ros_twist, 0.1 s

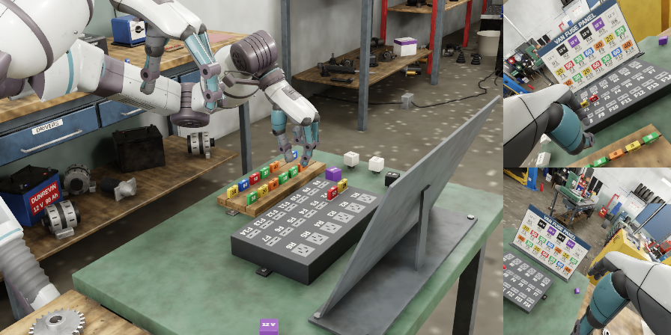R 652 70 365, 0 0 -100, 100 0 0, 119, tips 21 -14 152, 30 130 154, 6 130 155. L 621 449 102, 3 0 -100, -100 -1 -3, 7, tips 21 -39 153, 23 -78 155, 9 -54 87. Base. Camera 1252 -545 620, -55 72 -42, 81 59 -5

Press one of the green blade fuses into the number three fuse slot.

right_twist: {linear: {x: 0.000, y: 0.000, z: 0.000}, angular: {x: 0.00, y: 0.00, z: 0.00}}
right_gripper: {position: 0.119}
right_thumb: {thumb_x: 0.000, thumb_y: 0.000, thumb_z: 0.000}
right_index: {index_x: 0.000, index_y: 0.000, index_z: 0.000}
right_middle: {middle_x: 0.000, middle_y: 0.000, middle_z: 0.000}
left_twist: {linear: {x: -0.130, y: 0.043, z: -0.085}, angular: {x: 0.03, y: 0.06, z: -0.16}}
left_gripper: {position: 0.007}
left_thumb: {thumb_x: 0.000, thumb_y: 0.000, thumb_z: 0.000}
left_index: {index_x: 0.000, index_y: 0.000, index_z: 0.000}
left_middle: {middle_x: 0.000, middle_y: 0.000, middle_z: 0.000}
cmd_vel: {linear: {x: 0.000, y: 0.000}, angular: {z: 0.00}}
